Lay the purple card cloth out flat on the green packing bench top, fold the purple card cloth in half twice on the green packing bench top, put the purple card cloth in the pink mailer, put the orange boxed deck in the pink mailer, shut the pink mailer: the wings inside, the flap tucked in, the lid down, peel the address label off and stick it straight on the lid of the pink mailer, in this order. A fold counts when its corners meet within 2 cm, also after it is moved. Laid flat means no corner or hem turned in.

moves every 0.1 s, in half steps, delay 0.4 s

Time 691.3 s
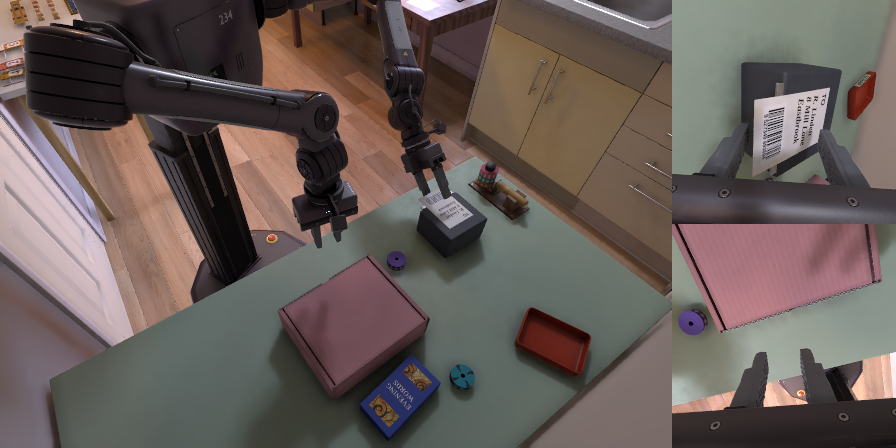C552 R490664367500600500407500463030e430557341 L557684413538571440538429440059e524598522

L497494503
L495494505500500500500
hold
L495496505
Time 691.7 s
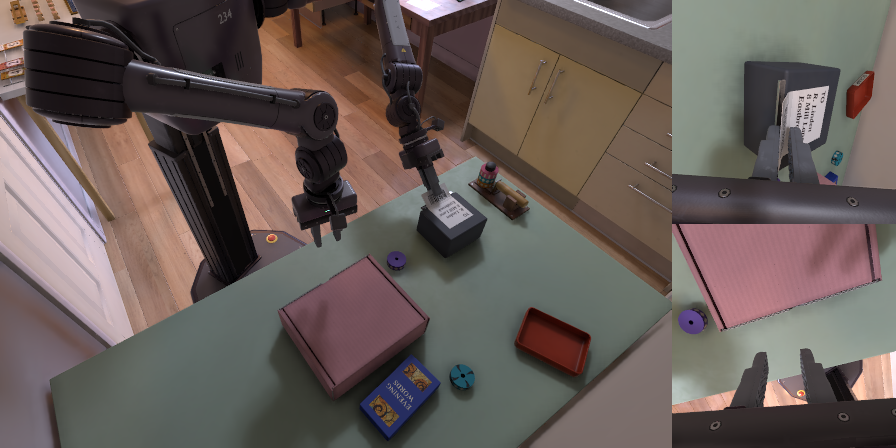C552 R490664367500600500407500463030e430557341 L556682415538571440538429441001e524598524

hold
hold
hold
hold
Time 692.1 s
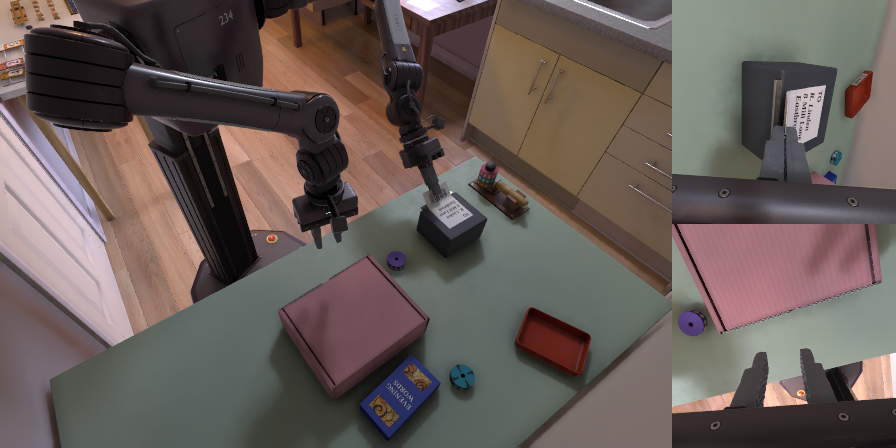C552 R490664366500600500407500463030e430557341 L556682415538571440538429440000e523597525

hold
R492492490500498500500e494510490 L499488496
R491490473500496500500e484516481 L502484492
R489494446500494500500e475518477 L505476487
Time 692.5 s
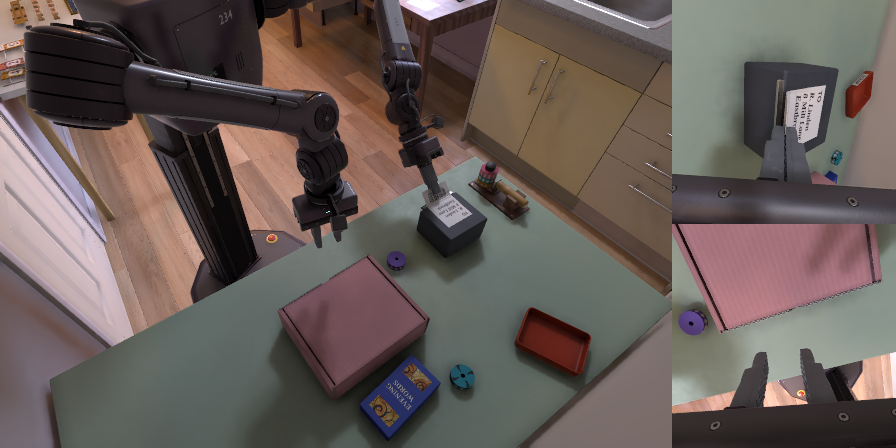C552 R490664367500600500407500463030e430557341 L556682415538571440538429440000e523597525

R488496427500492500500e468520473 L509468480
R486500420500490500500e468522473 L509466480
R484502419500490500500e470528474 L509460482
R482504419500490500500 L506458483
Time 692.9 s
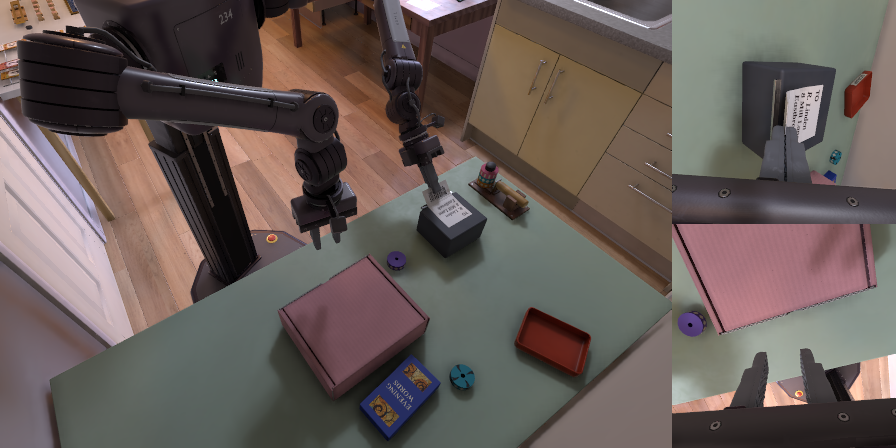C552 R490663365500600500408500462030e428558339 L556681415538571440538429440000e523597525

R484506419500490500500 L506454485
R486508420498490499500e485520488 L505450489
R486508420498490499500e485526486 L501446496e503478497
R484510419500490500500e492518492 L494440509
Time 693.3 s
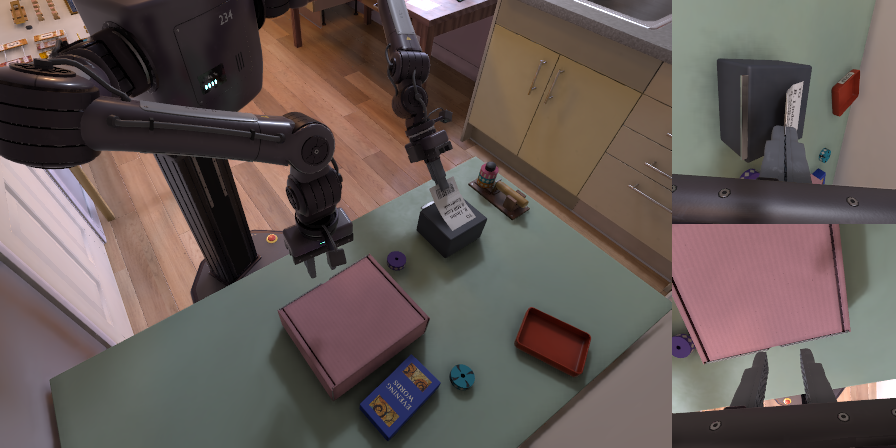C552 R487663349500600500410500456030e420563333 L558674411538571440538429440000e524594523

R485508424500492500500e496520493 L487436517
R487506445500494500500e500522494 L487448519
R493502465498496499500e503516497 L490464516
R498500485e506508500 L494482509
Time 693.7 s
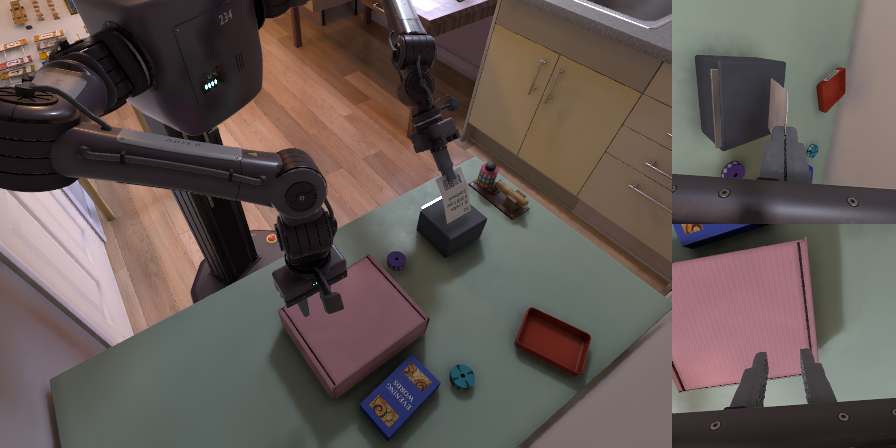C552 R485665331500600500414500449030e415567329 L560664408538571440538429440000e525591523

R499500498500498500500e508502502
hold
hold
hold
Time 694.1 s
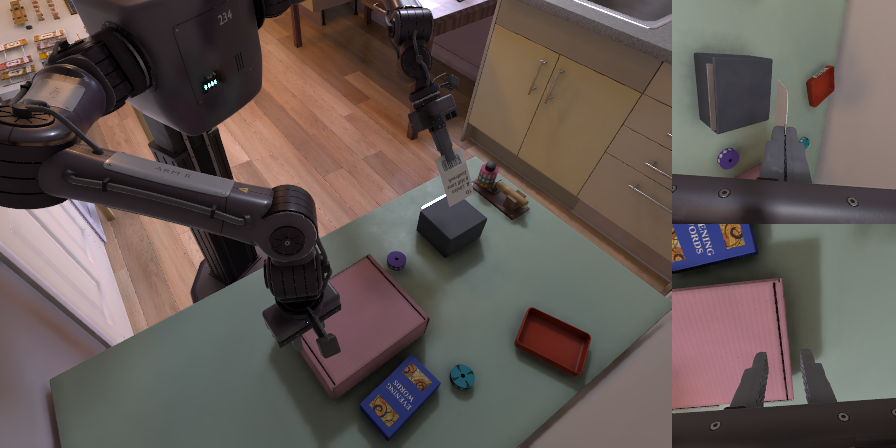C552 R482667315500600500417500444030e413571328 L558651412538571440538429440000e522587527

hold
L486500484
L469500461
L449502433
L432504410500498500500e541494399
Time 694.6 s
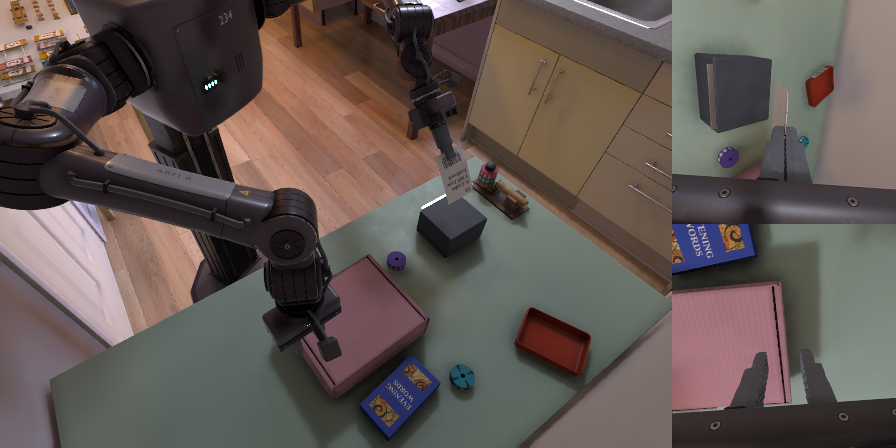C552 R482667315500600500418500443030e413571328 L558650412538571440538429440000e522587528

L423504399e538492380
L421502397500498500500e525496370
L423502399500498500500e516504366
L421502399e500504364
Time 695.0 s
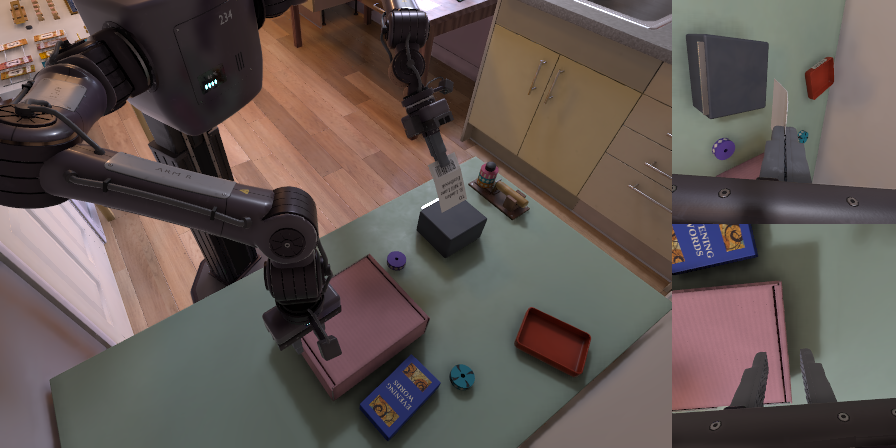C552 R482667315500600500418500443030e413571328 L552651404538571440538429440000e526587520

L420504401500498500500e486506364
L423502399e472510369
L423502399e463508373
L420502401
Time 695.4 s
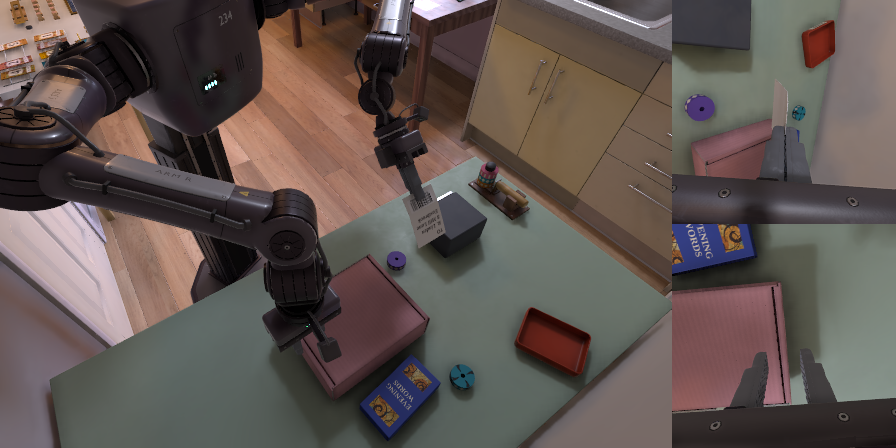C552 R482667315500600500418500443030e413571328 L535652380539571441539429441000e532586492

L422504403500498500500
L428508411
L444520436
L462532465498500499500
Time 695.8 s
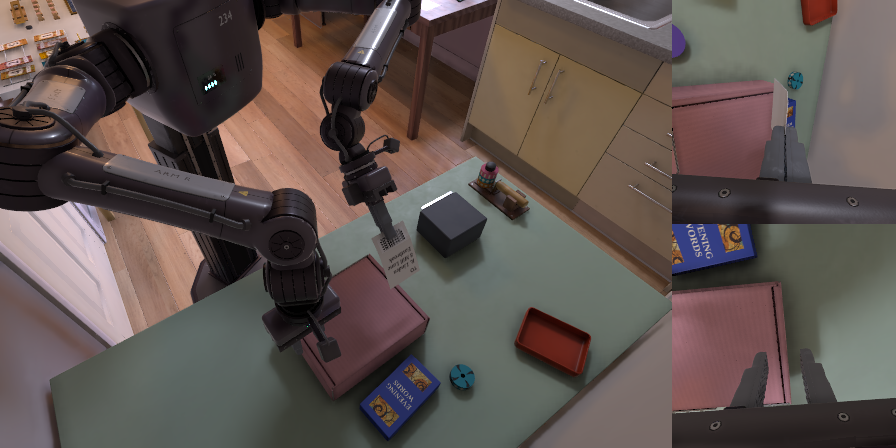C552 R482667315500600500418500443030e413571328 L520653360540571442540430441000e527588463

L479544493e482518481
R503498505 L490550508
R510502509 L492548514
R521508514 L489544518
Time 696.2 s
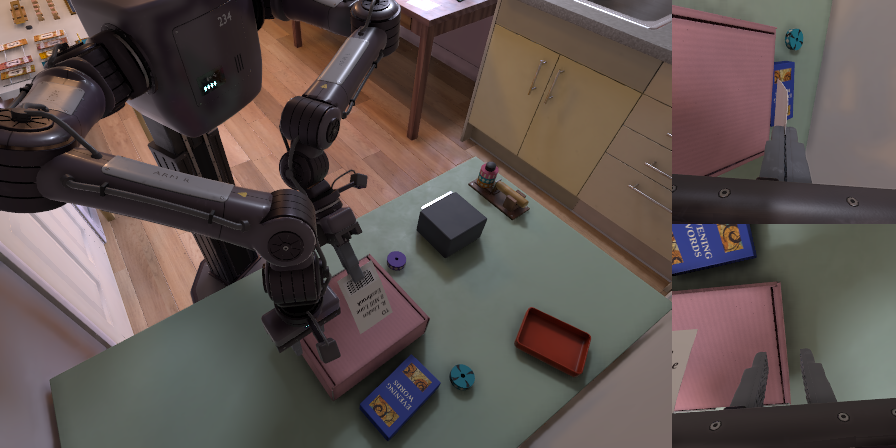C552 R482667314500600500418500443030e413571328 L503656337540571443541430441000e514592441

R540514523 L489540520
R554520533 L488536522
R563524537 L488534522
R563524537 L489532518
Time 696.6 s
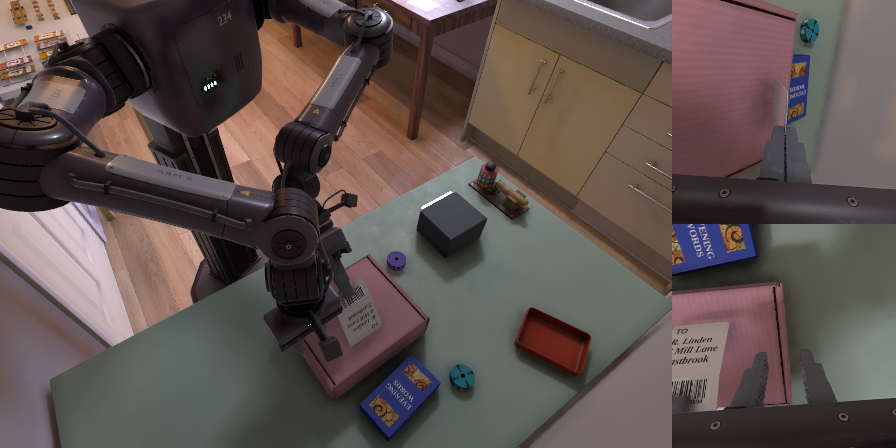C552 R483667315500600500418500443030e414571328 L500667337540571442541429442000e511596439

R557524534 L490532516
R550526530 L490528514e495506497
R535532524 L493522511e495504497
R517536515 L494512507
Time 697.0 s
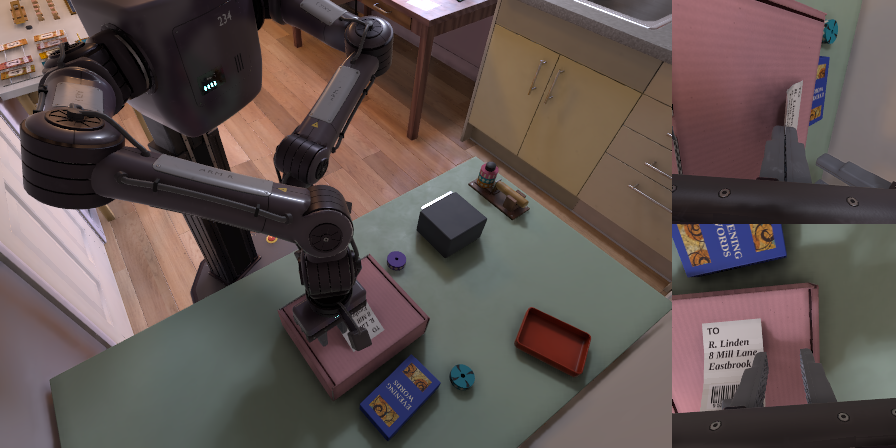C552 R494672321500600500418500443030e425575332 L497676341540571442540429442000e512600440

R504536509
R498536508
R497528505 L499498504
R497518503
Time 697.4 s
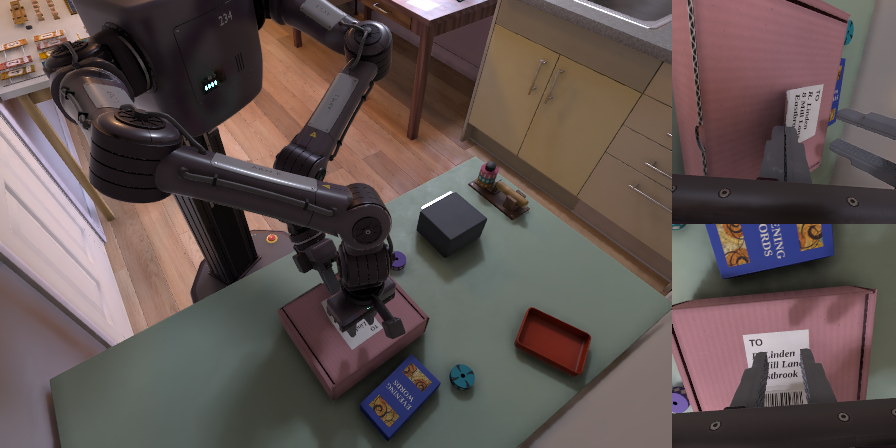C552 R506678327500600500418500443030e437580338 L496682343540571442540429442000e511602440

hold
R497506503
hold
hold
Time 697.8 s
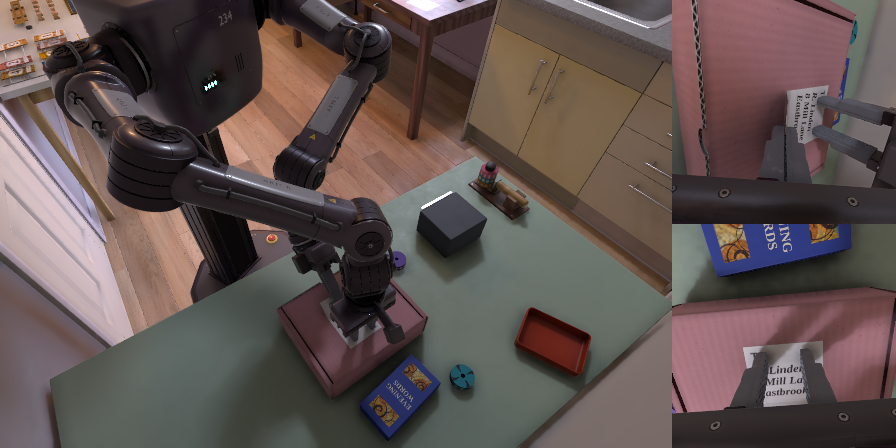C552 R506687328500600500418500443030e439584339 L495683343540571442540430442000e511603440

L499496502500500500516
hold
hold
hold
hold
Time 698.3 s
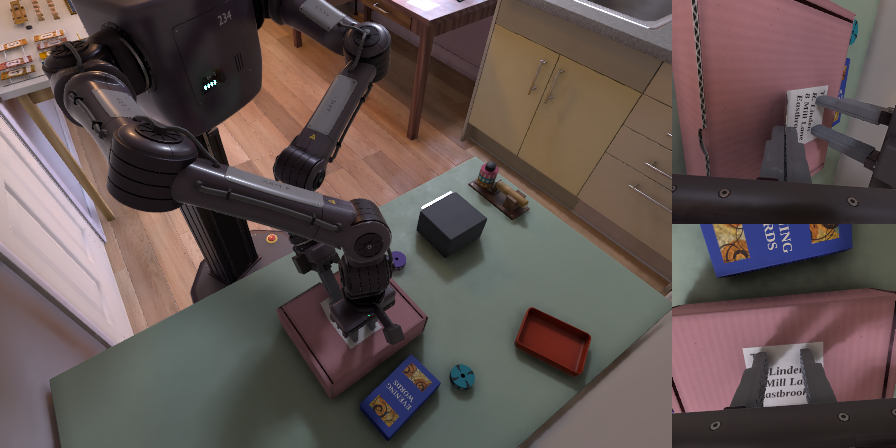C552 R506687328500600500418500443030e439585339 L495683343540571442541430442000e511603440

hold
L496494507
L495488511
L492482516498500499534
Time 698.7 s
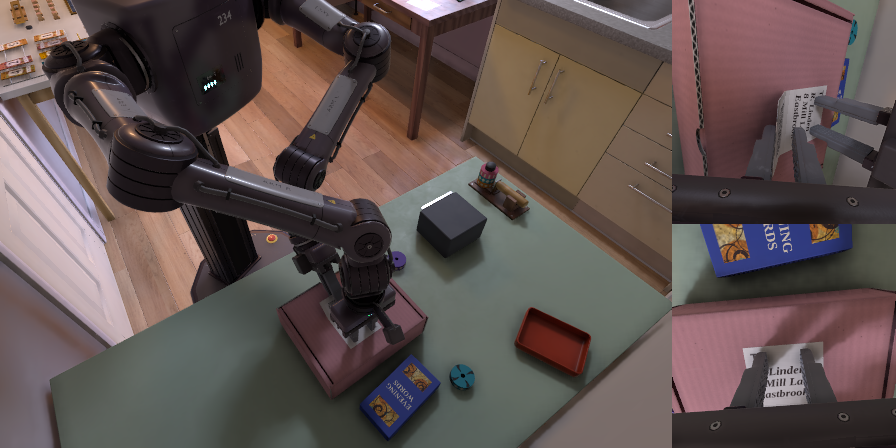C552 R506687328500600500418500443030e439585339 L495683343540571442541430442016e511603440

L487472526
R494498509 L488460538
R490482516 L493450552
R482476528 L495444561
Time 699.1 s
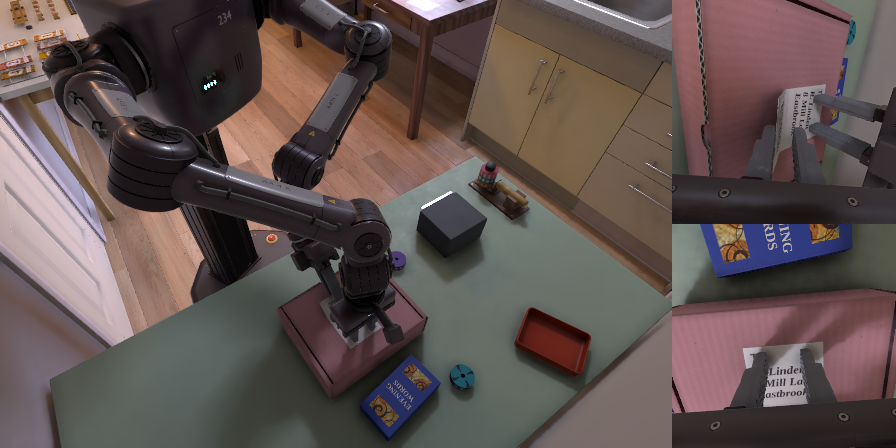C552 R506687328500600500418500443030e439585339 L494681345540571442540429442016e512603441

R473484540e480484489 L496440565e523478531
R472504536e489496493 L498440564
R484520521 L497444561
R494522509 L499456551e514462516
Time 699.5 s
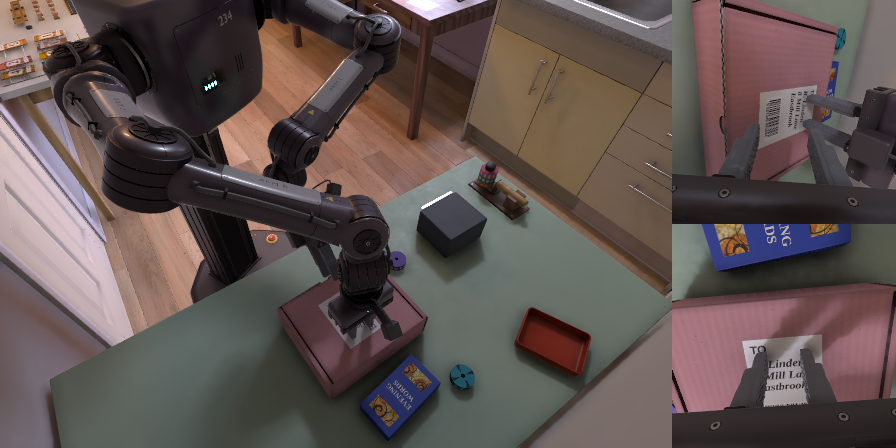C552 R505685330500600500418500443030e438584338 L492672353540571441540429442050e516601445

R499510504 L501470535e507448506
R498492506 L501482521e501460502
R494476509e500488500 Le499482502
R487464519e489476495
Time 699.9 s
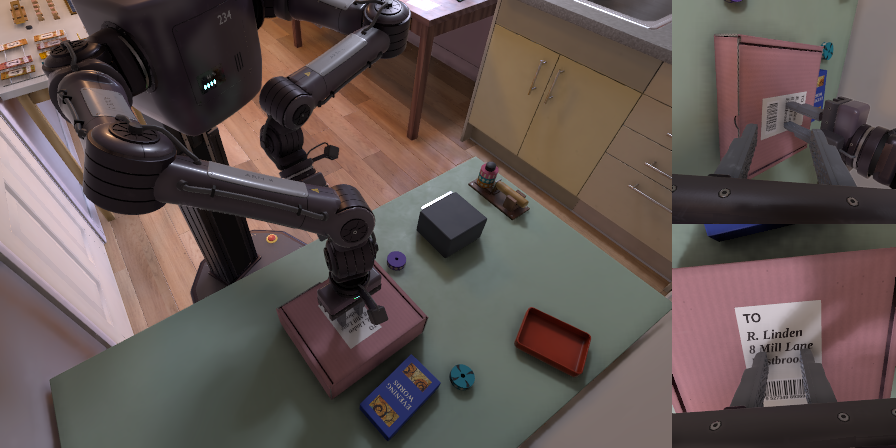C552 R500687336500600500418500443030e434582335 L491660367540570441540429442050e521596452

R479466532 L497498503
R474486535
R482510528
R489528518
